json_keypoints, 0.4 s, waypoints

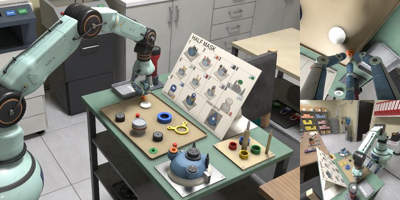R 589 186 50, 1 0 -100, -10 99 0, 23, tips 0 -20 146, 17 10 147, -17 10 147. Base. Camera -190 -1086 896, 46 72 -52, 85 -52 3
{"arm": {"points": [588.8, 186.3, 169.7, 591.6, 164.7, 49.8, 587.2, 207.6, 49.7], "thumb": [0.0, -19.7, 146.4], "index": [16.6, 9.8, 146.9], "middle": [-17.1, 9.9, 146.8]}, "base": [0.0, 0.0, 0.000]}

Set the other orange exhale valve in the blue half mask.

{"arm": {"points": [589.5, 184.3, 139.8, 592.7, 162.7, 19.8, 588.4, 206.2, 19.8], "thumb": [0.0, -20.6, 146.9], "index": [16.6, 9.5, 146.8], "middle": [-17.0, 9.6, 146.6]}}
